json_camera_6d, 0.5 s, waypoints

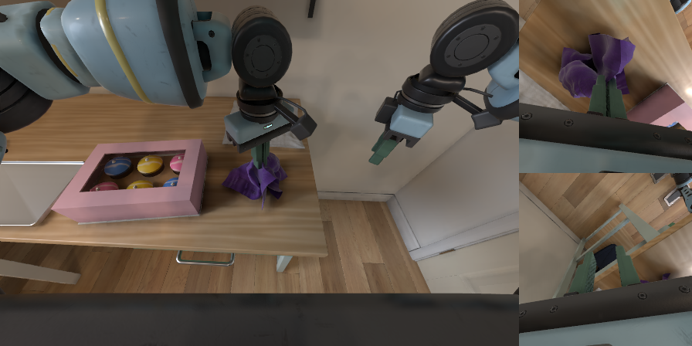R 263 -44 386, -1 60 80, -50 69 -53, 30. L 2 -25 376, 1 62 79, -83 44 -33, 2. Base. Head 0 52. Camera 402, 0 -62 -79
{"right": {"position": [0.263, -0.044, 0.386], "rotation": [0.865, 0.404, -0.296, -0.501, 0.686, -0.527], "gripper": 0.030}, "left": {"position": [0.002, -0.025, 0.376], "rotation": [0.551, 0.651, -0.521, -0.834, 0.439, -0.334], "gripper": 0.002}, "base": [0.000, 0.000, 0.000], "head": [0.000, 0.908]}

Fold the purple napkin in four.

{"right": {"position": [0.263, -0.044, 0.385], "rotation": [0.865, 0.405, -0.296, -0.501, 0.686, -0.527], "gripper": 0.030}, "left": {"position": [-0.001, 0.009, 0.388], "rotation": [0.448, 0.702, -0.554, -0.894, 0.360, -0.268], "gripper": 0.005}, "base": [0.000, 0.000, 0.000], "head": [-0.001, 0.908]}
